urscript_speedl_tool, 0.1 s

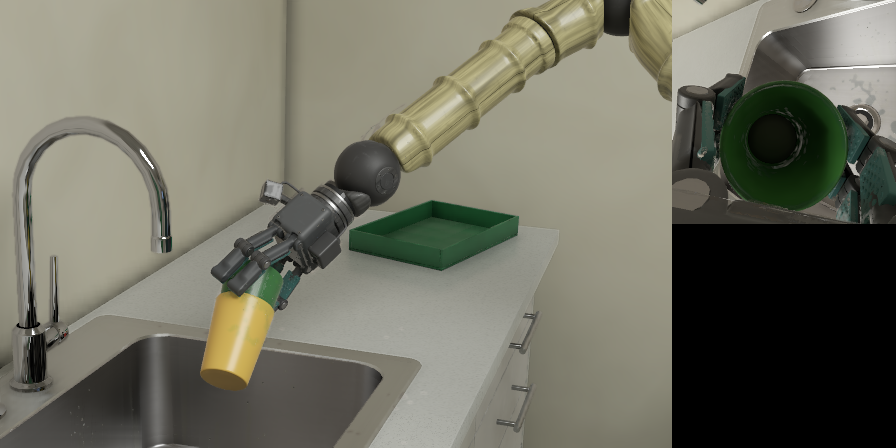R -106 453 1313, -67 57 -47, 19 75 64, 72. Camera 598, 1 26 96, 100 -3 0

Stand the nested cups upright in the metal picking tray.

speedl(in_tool([0.000, 0.000, 0.000, 0.00, 0.00, 0.00]), a=5)
rq_move(106)
